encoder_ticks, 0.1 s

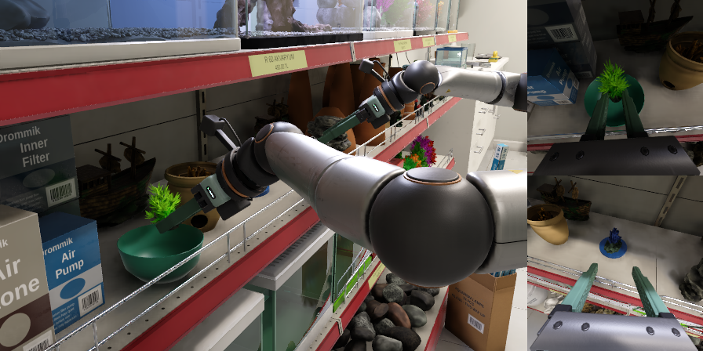R joints 87 55 -79 107 -128 58 48, 608 -212 139, 80 17 -57, 21 -98 0, 65. L joints 88 44 -89 88 -136 54 60, 677 237 86, 81 0 -59, 0 -100 0, 22. Torso joints 241. Camera 218 785 369, 46 -84 -29, -88 -48 0
3040,2670,1146,3262,597,2703,2600,65,3047,2549,1035,3054,503,2666,2729,22,241

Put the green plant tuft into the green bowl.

3027,2671,1141,3265,581,2693,2608,65,3015,2544,1030,3038,465,2634,2751,21,251
